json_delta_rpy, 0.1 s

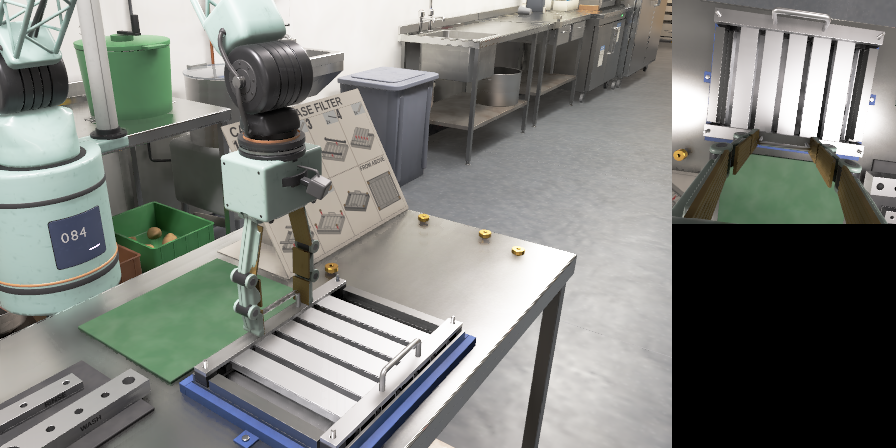R 809 -65 939, 0 0 -100, 0 -100 0, 96. Base. Camera 1357 -640 1422, -56 73 -41, 79 61 0

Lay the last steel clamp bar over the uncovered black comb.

{"arm": {"grip": 0.63}}
